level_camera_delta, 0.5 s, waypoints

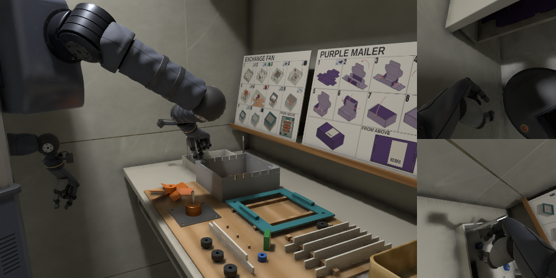R -46 352 1238, 18 98 -6, 36 -1 93, 11, tips 15 28 124, 15 66 125, 6 42 73, -10 40 66, -22 40 59. L -518 452 1039, -25 91 -32, -48 -40 -78, 10, tips 15 -29 125, 15 -64 125, 6 -44 74, -10 -40 66, -22 -39 60. Base. Camera 1189, -1 22 98, 100 3 0

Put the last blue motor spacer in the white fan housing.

R510416456501516500501t500499500i500500500m500501501r500500500l501499501 L500500500500500500499t500500500i499499500m500500499r500500500l500500500 B500500500
